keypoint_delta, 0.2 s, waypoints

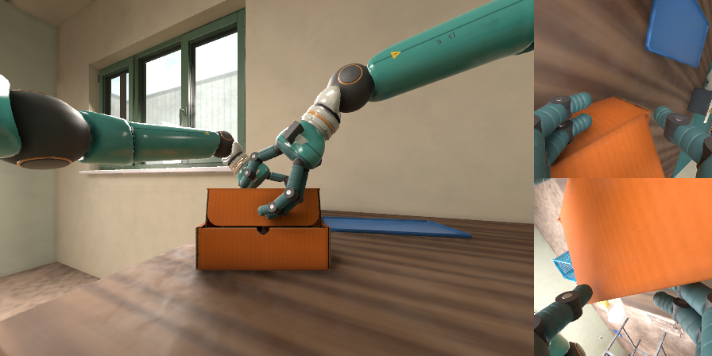R -18 29 318, -66 75 11, 56 58 -60, 61, tips 0 -39 146, 12 40 147, -12 38 146. L 44 76 473, 71 71 0, 71 -71 -2, 60, tips 0 39 146, 12 -38 146, -12 -38 147. Base. Head 0 0. Camera 159, 0 0 100, 100 0 0

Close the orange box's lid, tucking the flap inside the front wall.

R493497502509513496511504504t500499500i500496500 L500500500497503500503497500t500500500i500500500m500500500 B500500500
